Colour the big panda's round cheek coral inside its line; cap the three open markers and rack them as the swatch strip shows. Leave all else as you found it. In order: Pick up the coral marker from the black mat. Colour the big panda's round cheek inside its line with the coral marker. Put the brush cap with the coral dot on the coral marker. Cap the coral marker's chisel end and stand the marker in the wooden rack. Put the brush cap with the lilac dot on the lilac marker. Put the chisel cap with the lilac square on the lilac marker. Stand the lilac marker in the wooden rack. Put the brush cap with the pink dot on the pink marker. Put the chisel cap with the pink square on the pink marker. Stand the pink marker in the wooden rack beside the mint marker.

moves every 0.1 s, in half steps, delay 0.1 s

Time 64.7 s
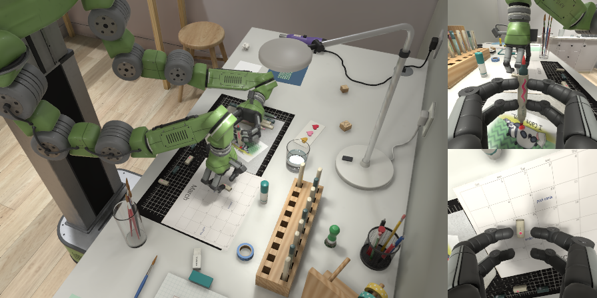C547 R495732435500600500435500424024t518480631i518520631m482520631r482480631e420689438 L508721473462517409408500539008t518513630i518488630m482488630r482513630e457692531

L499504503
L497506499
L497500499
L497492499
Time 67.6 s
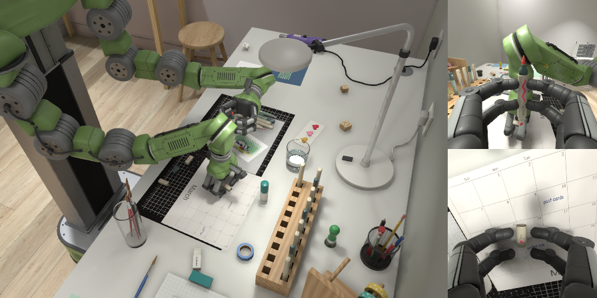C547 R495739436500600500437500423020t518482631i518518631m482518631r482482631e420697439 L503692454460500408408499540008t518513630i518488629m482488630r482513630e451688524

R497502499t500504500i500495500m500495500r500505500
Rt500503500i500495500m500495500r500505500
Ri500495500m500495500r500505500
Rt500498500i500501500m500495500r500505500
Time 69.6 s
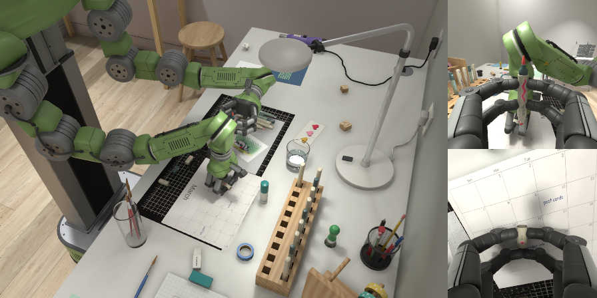C547 R495736436500600501436501423009t518488630i518512629m482505631r482495631e421697439 L503692453460500408408499540008t518513630i518488629m482488630r482513630e451688524

R498444501519516492500
R500432504533526491500
R500424506547536489500
R501420508556544490500
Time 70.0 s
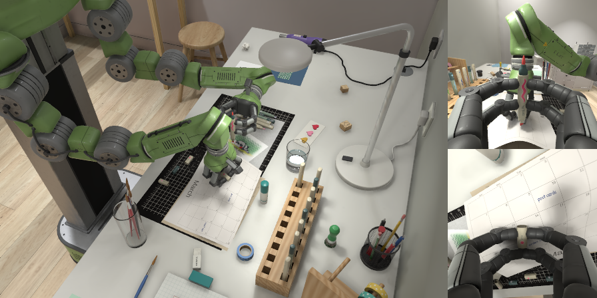C547 R496722437509597523424522439009t518488630i518512629m482505631r482495631e419690433 L503692453460500408408499540008t518513630i518488629m482488630r482513630e451688524

R501420508562546494500
R502420510565544499500
R503420512566540503500
R503422514570536506500
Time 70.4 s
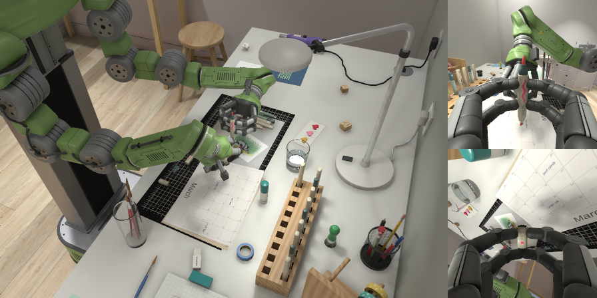C547 R497704441525577559411542484009t518488630i518512629m482505631r482495631e413686426 L503692453460500408408499540008t518513630i518488629m482488630r482513630e451688524

R504424516571532510500
R504426516571528514500
R505424517571522516500
R506424521574518517500
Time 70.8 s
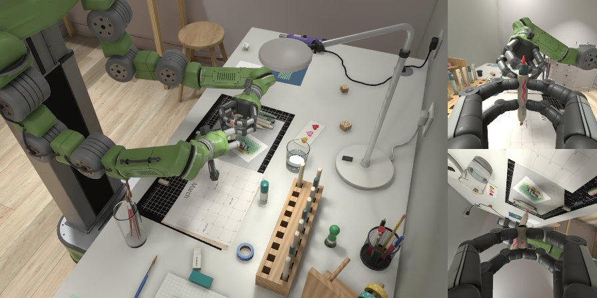C547 R499686445535540584408530524009t518488630i518512629m482505631r482495631e410686422 L502692453460500408408499540008t518513630i518488629m482488630r482513630e451688524

R509424527570514517500
R510426530561508516500
R511438537546504512500
R513456538529502508500
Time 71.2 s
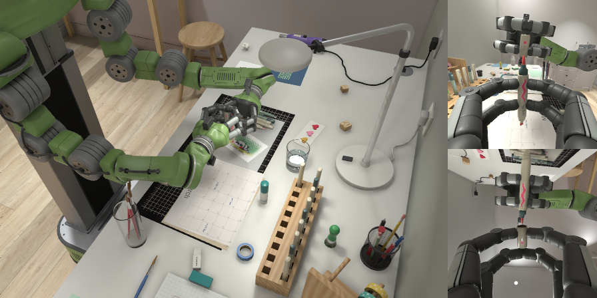C547 R501669451539505592408504539009t518488630i518512629m482505631r482495631e408687423 L502692453460500408408499540008t518513630i518488629m482488630r482513630e451688524

R513480536514500503500
R510502529
R506510519
R502510510
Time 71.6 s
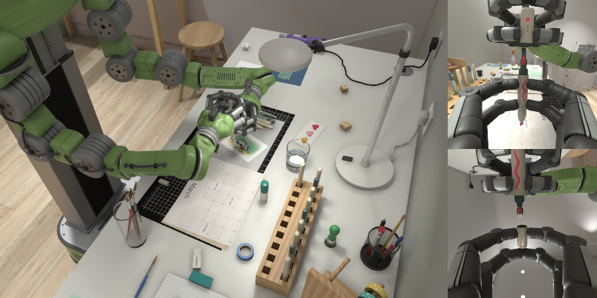C547 R504668458539500592408500539009t518488630i518512629m482505631r482495631e409688426 L503692453460500408408499540008t518513630i518488629m482488630r482513630e451688524

hold
R496502502
hold
hold
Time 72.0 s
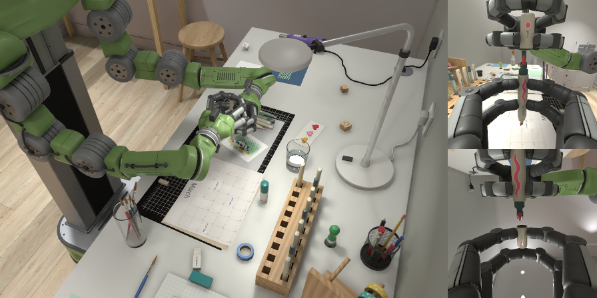C547 R504669458539500592408500539009t518488630i518512629m482505631r482495631e409689426 L503692453460500408408499540008t518513630i518488629m482488630r482513630e451688524

hold
hold
hold
hold
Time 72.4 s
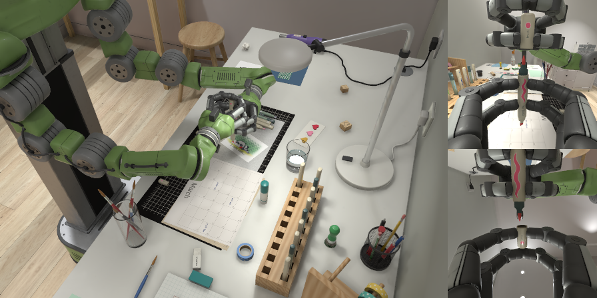C547 R504669458539500592408500539009t518488630i518512629m482505631r482495631e409689426 L503692453460500408408499540008t518513630i518488629m482488630r482513630e451688524

hold
R499500498
R501502497500502500500
R501506497
R500508500
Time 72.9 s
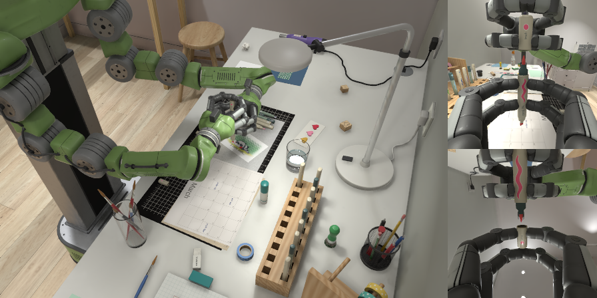C547 R504670458540500592408500540009t518488630i518512629m482505631r482495631e409689426 L503692453460500408408499540008t518513630i518488629m482488630r482513630e451688524

R500510500502500499500
R498514501
R497516499
R497518499
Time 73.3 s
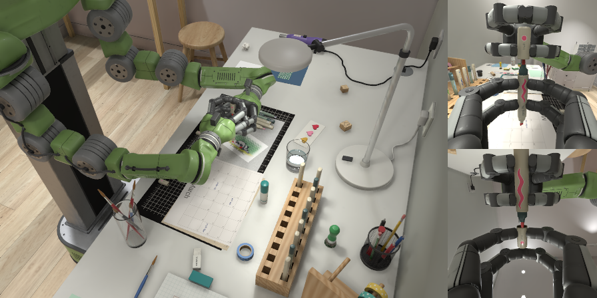C547 R505673458540499592408500540009t518488630i518512629m482505631r482495631e409690426 L503692453460500408408499540008t518513630i518488629m482488630r482513630e451688524

R498518501
R496518502
R496524502
R497528499
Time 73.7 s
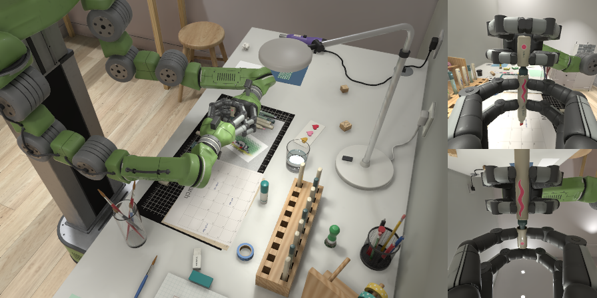C547 R505676458540499592408500540009t518488630i518512629m482505631r482495631e408692426 L502693453460500408408499540008t518512630i518488629m482488630r482513630e451688524

R498526501
R498526501 L497494499500500500500
R498528501 Lt500487493
R498528501
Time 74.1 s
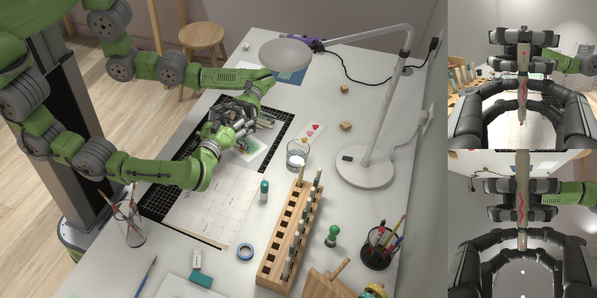C547 R505680458540499592408501540008t518488630i518512629m482505631r482495631e408693426 L502693453460500408408498540008t518512630i518488629m482488630r482513630e452688524

hold
hold
hold
R498510501
R498504501i500478487
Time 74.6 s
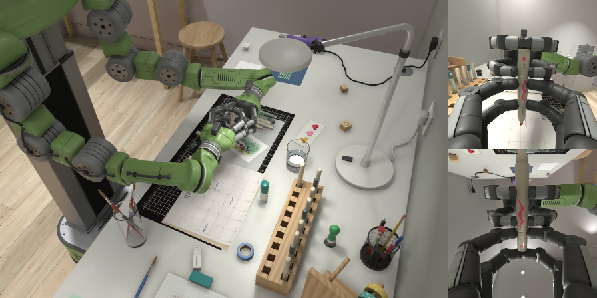C547 R504680458540499592408500540008t518488630i518512629m482505631r482495631e408693426 L502693453460500408408498540008t518512630i518488629m482488630r482513630e452688524

R498496501
R498490501
R498492501
R498494501t500512492i500483491m500480487r500520486
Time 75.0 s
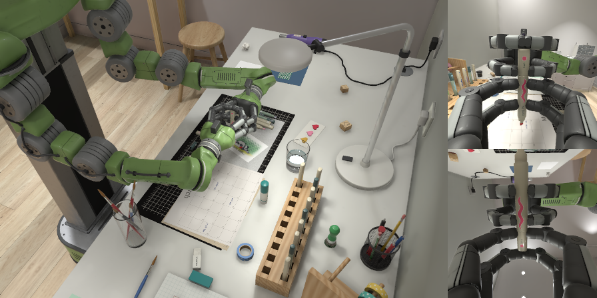C547 R504678458540499592408500540008t518488630i518512629m482505631r482495631e408693426 L503692453460499408408499540008t518512630i518488629m482488630r482513630e452688524

Rt500504497i500493497m500492496r500508496
R498496501t500499500i500499500m500499500r500501500
Rt500499500i500501500m500501500r500499500
Rt500499499i500501500m500501499r500499499
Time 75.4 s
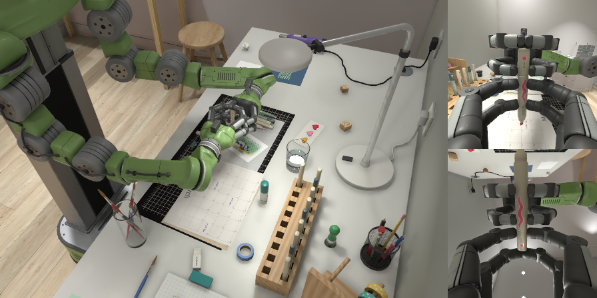C547 R504678458540499592408500540012t518485631i518513629m482507632r482494632e408693426 L503692453460500408408499540008t518512630i518488629m482488630r482513630e452688524

Rt500498499i500502500m500502499r500498499
Rt500495500i500505500m500506499r500494499
Rt500490500i500511500m500514499r500486499
R497498497t500494501i500511501
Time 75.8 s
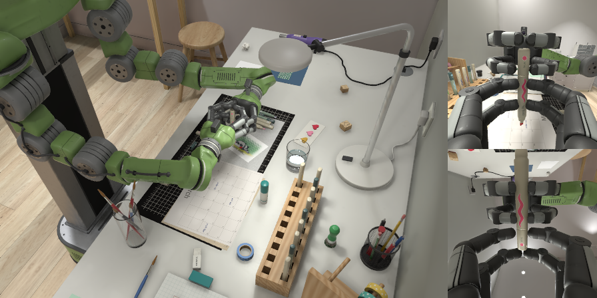C547 R505678458540499592408500540022t518480630i518519629m482512631r482488631e408693426 L502692453460500408408499540008t518512630i518488629m482488630r482513630e451688524

R492498486t500498500i500505501m500509500
R488500475t500503500i500499501m500503500r500497500
R479506465496500502500i500496500
R474516463492498506500i500496500e492492486
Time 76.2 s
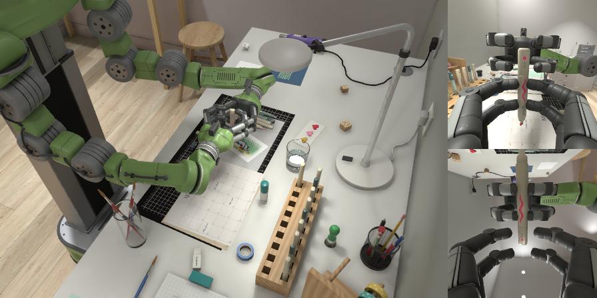C547 R502679453540500592408500540027t518479630i518523630m482521631r482480631e407693425 L502692453460500408408499540008t518512630i518488629m482488630r482513630e451688524

R472542479481496517500e491488493 Le502506499
R470574500468496528500
R464608506451498539500
R460624501440502548500
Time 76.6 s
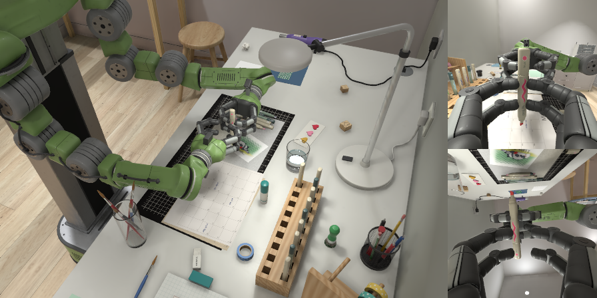C547 R495695450535529589408491539024t518480630i518520630m482521631r482480631e404692425 L502692453460500408408499540008t518512630i518488629m482488630r482513630e451688524

R455624490434506551500
R448614484432508550500
R443596498428506545500
R440578518425500539500
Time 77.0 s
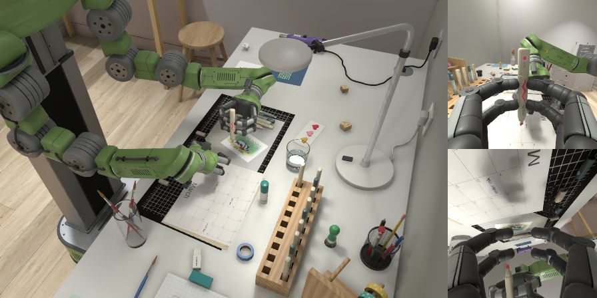C547 R484722448519579559416481552024t518480630i518520630m482521631r482480631e400691432 L502692453460500408408499540008t518512630i518488629m482488630r482513630e451688524

R437556552425490528500
R438536580427482521500
R447516582438480512500e491502558 Le502498499
R459504569457482505500
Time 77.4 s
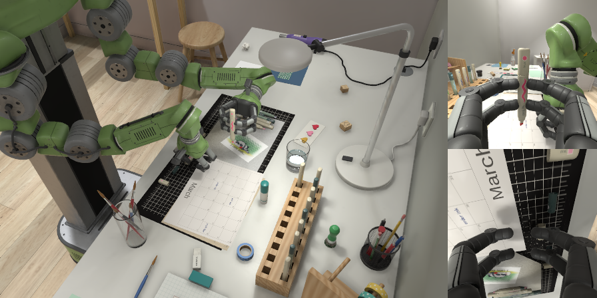C547 R471732460501599511413496550024t518480630i518520630m482521631r482480631e396691444 L502692453460500408408499540008t518512630i518488629m482488630r482513630e451688524

R475502540477488501500
R490500517492494501500
hold
hold
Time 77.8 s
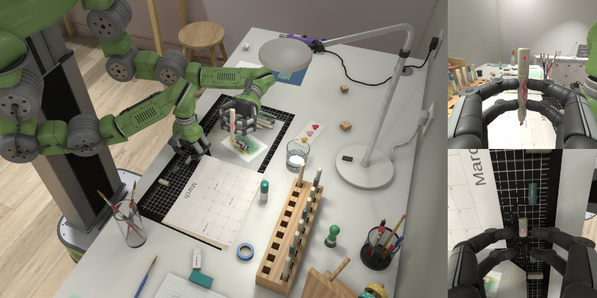C547 R468732465500600500411500545024t518480630i518520630m482521631r482480631e396691448 L503692453460500408408499540008t518512630i518488629m482488630r482513630e451688524

hold
R496504500500502500500 L492498518500496500500
R495510498 L485498543500490500500
R495516498500504500500 L475498575500484500500
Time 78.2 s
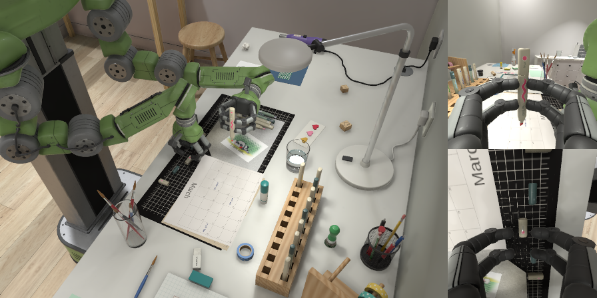C547 R468733465500600500411500546024t518480630i518520630m482521631r482480631e395692448 L501692458464500407407498536008t518512630i518488629m482488630r482513630e447689526

R495520498 L466498601499478498500
R496522500 L460498614499476498500
R497520499 L460498614500478500500
R499514498501502497500 L469498593498484501500
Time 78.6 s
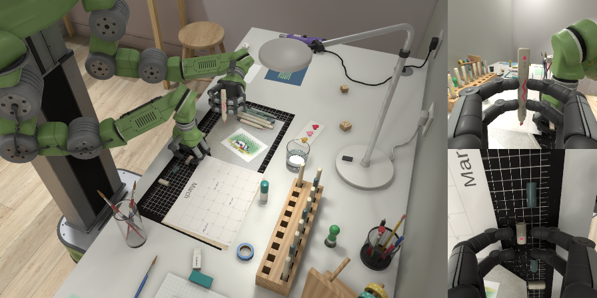C547 R467738465500600500412500547024t518480630i518520630m482521631r482480631e395694447 L494692481481500402402499519008t518512630i518488629m482488630r482513630e429691534

R499510498t500502500i500498500m500497500r500503500 L477500566500490500500
Rt500504500i500495500m500495500r500505500 L487500536
Rr500505500 L493498514
Rt500503500i500495500m500495500r500505500
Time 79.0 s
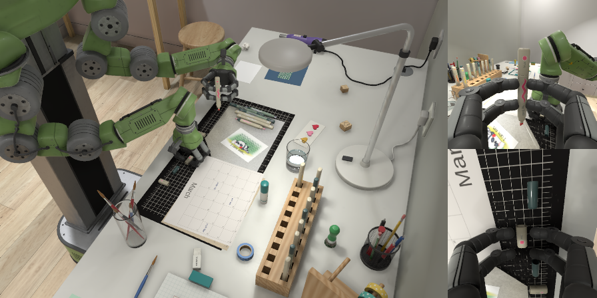C547 R467739465501600500412500548017t518483630i518517630m482517631r482483631e394695447 L491692491486501401401499514008t518512630i518488629m482488630r482513630e425691536

Rt500503500i500495500m500495500r500505500
Ri500495500m500495500r500505500
Rt500501500i500498500m500495500r500505500
Rt500498500i500501500m500495500r500505500
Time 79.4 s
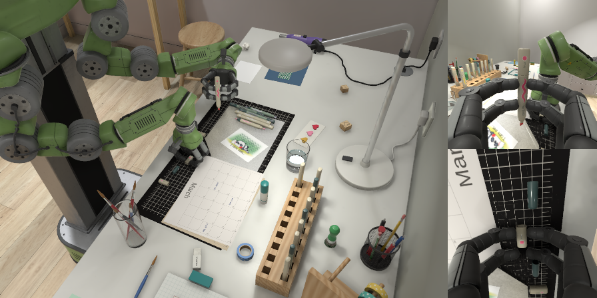C547 R467739465501600500412500548012t518485631i518513631m482511631r482489631e394695447 L491692491486500401401499514008t518512630i518488629m482488630r482513630e425691536

Rm500495500r500505500
Rm500495500r500505500
Rm500495500r500505500
Rm500495500r500505500 Lt500486491r500476482
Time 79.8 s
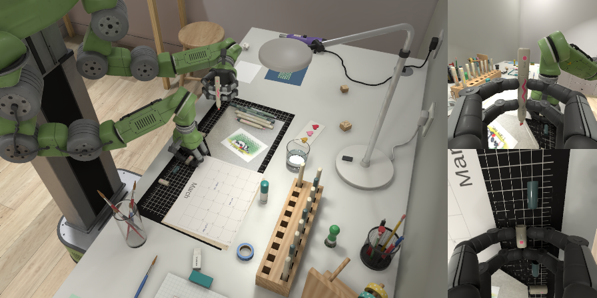C547 R467739465501600500412500548015t518483631i518514630m482507631r482493631e394695447 L491692491486500401401499514008t518512630i518488629m482488630r482513630e425691536

Rm500494500r500506500
Rm500494499r500506499
Rt500506499i500495498m500494496r500506496
Rt500512494i500486492m500485488r500515488
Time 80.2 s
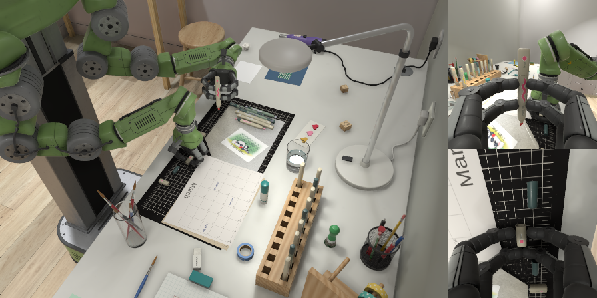C547 R467739465501600500412500548014t518484631i518514630m482506632r482494632e394695447 L491692491486500401401499514008t518512630i518488629m482488630r482513630e425691536

Rt500503500i500499500m500498498r500502498
Rt500506497i500492496m500489493r500512493
Rt500512494i500484491m500480487r500520487
Rt500516489i500477484m500475480r500525480
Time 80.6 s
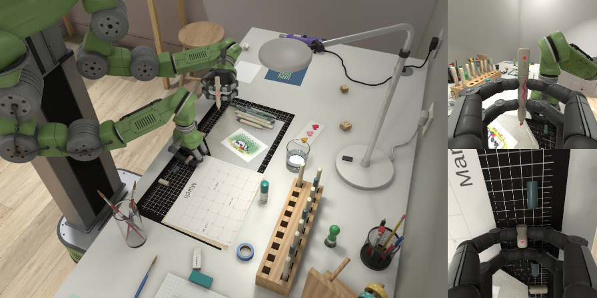C547 R467739465501600500412500548010t518487630i518513630m482506631r482495631e394695447 L491692491486500401401499514008t518512630i518488629m482488630r482513630e425691536

R497496499t500515490i500478485
R497490499t500515490i500477485m500474480r500526480
R500480500
R502474504505508502500
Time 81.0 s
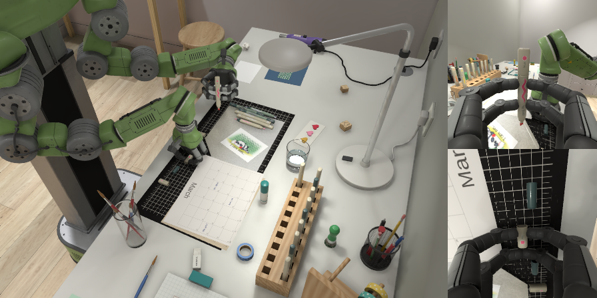C547 R467737465501600500412500548009t518488629i518513629m482506632r482495632e394694447 L491692491486500401401499514008t518512630i518488629m482488630r482513630e425691536

R506474508511518506500
R516482513523538510500
R528488516537560511500
R545484510545576516500
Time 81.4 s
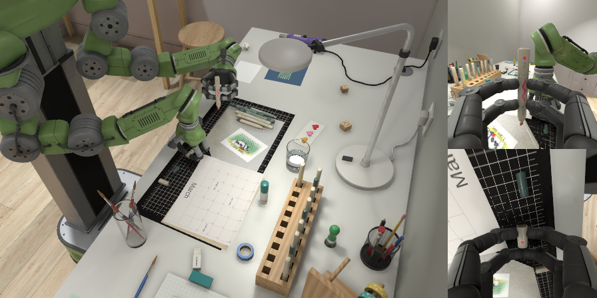C547 R471733468496598518430485570009t518488630i518513629m482506632r482495632e399689446 L491692491486500401401499514008t518512630i518488629m482488630r482513630e425691536

R556476501551584520500
R563462489553586524500
R565452480554584527500
R566446475557580533500
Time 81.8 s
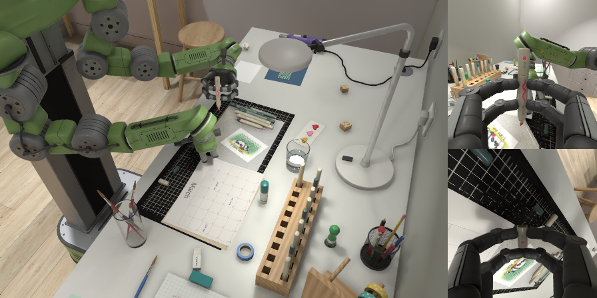C547 R485725468503583555488445583009t518488630i518513629m482506632r482495632e407683438 L491692491486500401401499514008t518512630i518488629m482488630r482513630e425691536

R560446478557576539500
R549450487560568547500
R538458497563560554500
R524476516564552562500
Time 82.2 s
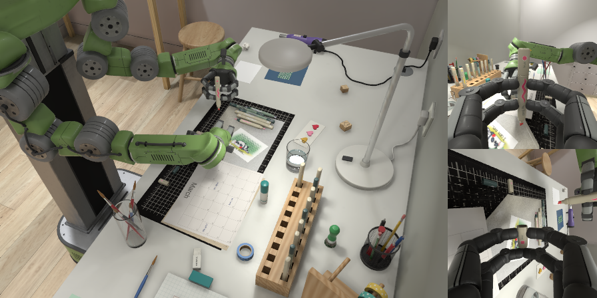C547 R497714466514555583549424542009t518488630i518513629m482506632r482495632e412679431 L491692491486500401401499514008t518512630i518488629m482488630r482513630e425691536

R509492537565542569500e506502493 Le503560501
R492510559563530576500
R481528575561520581500
R471538581555512577500
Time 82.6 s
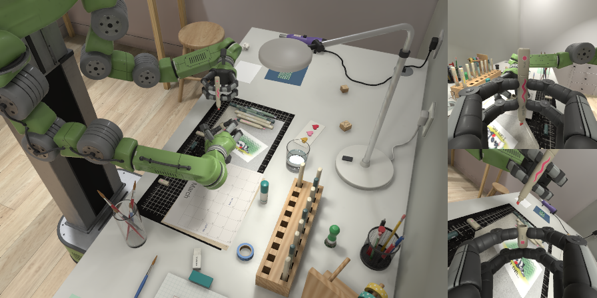C547 R497715478515520597590458494009t518488630i518513629m482506632r482495632e414683432 L491692491486500401401499514008t518512630i518488629m482488630r482513630e425698536

R466536576546506570500
R474522563531504550500
R486506549518502527500
R494494533509500511500
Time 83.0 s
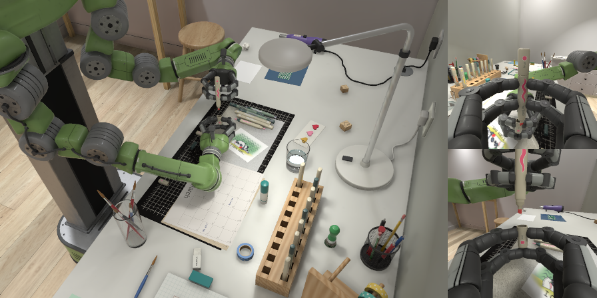C547 R492719493515501599599499485009t518488630i518513629m482506632r482495632e411689437 L491692491486500401401499514008t518512630i518488629m482488630r482513630e425698536

R498488520
R499488509
R497492503
hold
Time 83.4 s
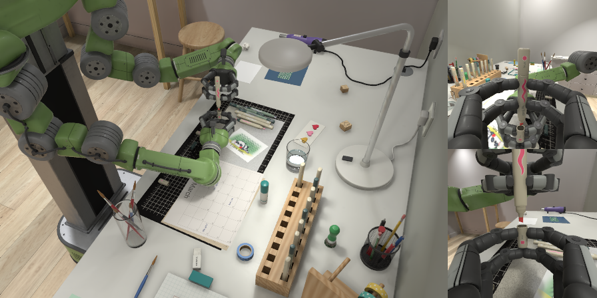C547 R492717496515500599599500485009t518488630i518513629m482506632r482495632e411689438 L491692491486500401401499514008t518512630i518488629m482488630r482513630e425698536

hold
hold
R499496498500502500500e492506501
R497496497500506500500e483512501
R497494497502506499500e479514502 Le502500499
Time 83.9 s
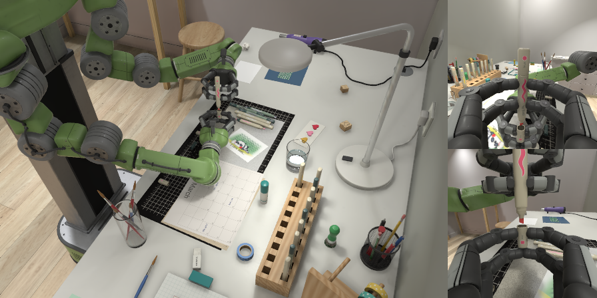C547 R492717496516500599599500484009t518488630i518513629m482506632r482495632e409690438 L491692491486500401401499514008t518512630i518488629m482488630r482513630e425699536

R495492498502506499500e481512501 L497498499
R497488499
R497484499
R497480499
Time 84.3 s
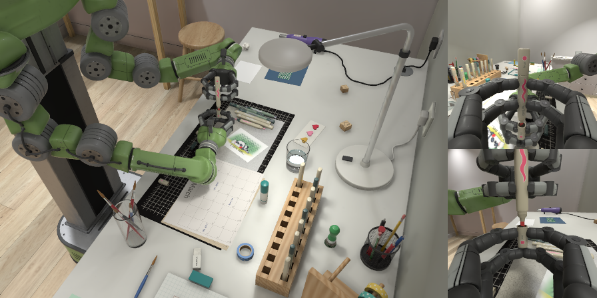C547 R492715495519499598598500481009t518488630i518513629m482506632r482495632e406691438 L491692491486500401401499514008t518512630i518488629m482488630r482513630e425699536

R497478499
R498476501
R498476501
R499472498 L497502499500500500500
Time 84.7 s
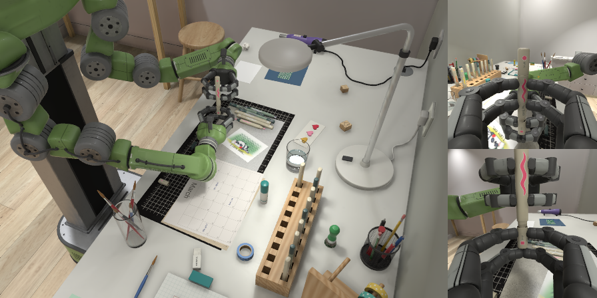C547 R492711495519499598598501481009t518488629i518513629m482506632r482495632e405690439 L491692491486500401401499514008t518512630i518488629m482489630r482513630e426698536

R499472498 L497504499
R500470500
R498474501
R498476501
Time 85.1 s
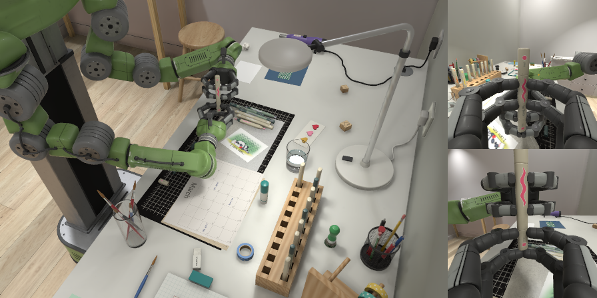C547 R492708495519499598598501481008t518489629i518513630m482506632r482495632e405689438 L491691491486500401401499514008t518512630i518488629m482489629r482513630e426698536

Lt500486490i500522485m500522485r500476484
hold
hold
R501490502
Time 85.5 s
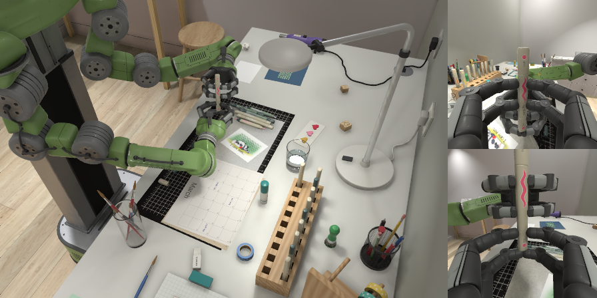C547 R491707495519499598598501481008t518489629i518513630m482506632r482495632e404689438 L491690491486500401401499514008t518512630i518488629m482489629r482513630e426698536

R501496502e500508500 Le500502500
R499506503e498516501 Le500500500
R498512501
R498512501
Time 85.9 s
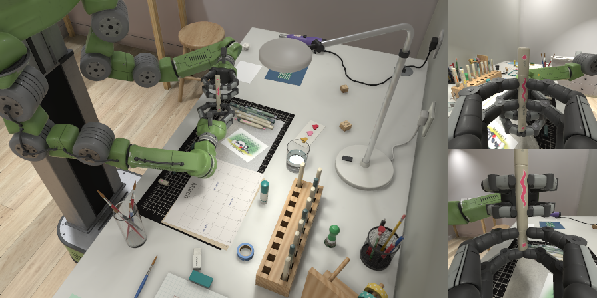C547 R492708495520498598598500480008t518489630i518513630m482506632r482495632e405692439 L492692491486501401401499514008t518512630i518488629m482489629r482513630e425698536

R498514501t500511493i500482489m500479485r500520485
Rt500504498i500493497m500492496r500508496
R496508502499500503500t500499500i500500501m500500501r500500501
R496506502t500499500i500501500m500501500r500499500
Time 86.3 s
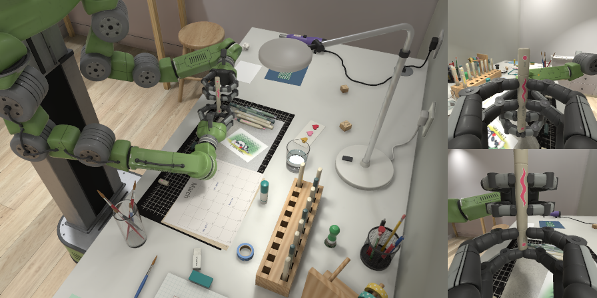C547 R492710495520498598598500480009t518488630i518513630m482506632r482495632e405692438 L492693491486501401401499514008t518512630i518488629m482488629r482512630e425698536

R496504502498500501500t500498500i500502500m500502499r500498499
Rt500498500i500503500m500502499r500498499
Rt500494500i500506500m500506499r500494499
Rt500488501i500512500m500514499r500486499
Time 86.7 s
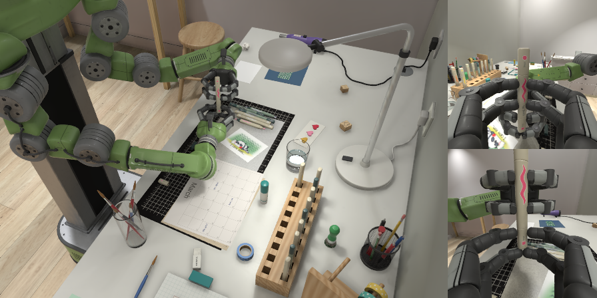C547 R492710495520499598598500480014t518485630i518516630m482508632r482492632e405692439 L491692491486500401401499514008t518512630i518488629m482488630r482513630e425698536

R497502499t500491501i500509500
R496500491t500497500i500504500m500509499r500491499
R494498479t500502500i500498500m500503499
R493494462500502500500t500503500
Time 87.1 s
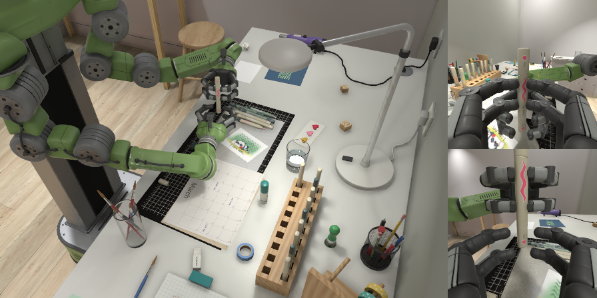C547 R492710494520499598598500480032t518477630i518524630m482521631r482480631e404692438 L491692491486500401401499514008t518512630i518488629m482488630r482513630e425698536

R494488448496508502500i500497500e481506486 L501498497e500498500
R504470440490522508500 L515490494e518502501
R515448436486534512500 L536482487e538500504
R525426434481548517500 L567470479
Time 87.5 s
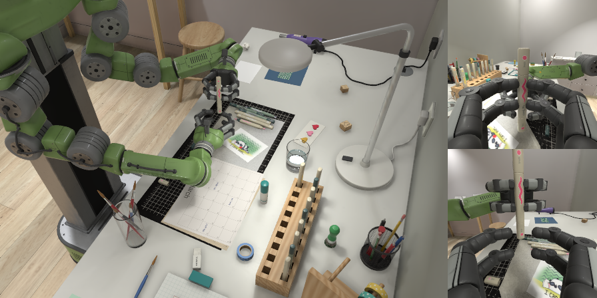C547 R492706482531505595595503469026t518479631i518521630m482521630r482479631e396690436 L494691490485500401401499515008t518512630i518488629m482488630r482513630e430698536

R531412433478560520500 L594460472
R523404434480564519500 L605458461
R512400435481566517500 L605460450500494500500
R494398438481568516500 L590470431500484500500
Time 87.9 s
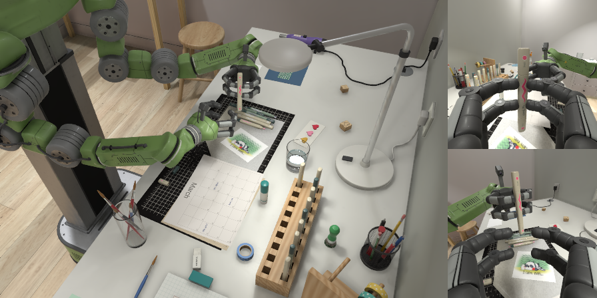C547 R499688467566526570571507430026t518479631i518521630m482521630r482479631e384692438 L515683483484500401401499516008t518512630i518488629m482488630r482513630e451692536

R476400441482566514500 L573484410502472499500
R456408447485560511500 L559496391501460497500
R442422454489550509500 L548504381499450498500
R448444467492532507500 L537512375500444500500
